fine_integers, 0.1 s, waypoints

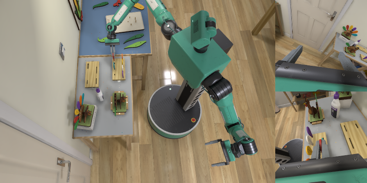R 406 -485 179, 38 69 -61, 87 -49 -1, 5. L 318 519 404, 82 -35 -45, -29 -94 19, 110. Base. Camera 776 442 1734, -22 -33 -92, -85 53 1
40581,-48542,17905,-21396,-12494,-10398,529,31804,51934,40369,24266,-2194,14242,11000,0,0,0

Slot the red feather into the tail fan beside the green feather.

43452,-42080,23905,-21807,-12735,-9895,40,31869,51973,40349,24257,-2191,14242,11000,-11,-11,-14
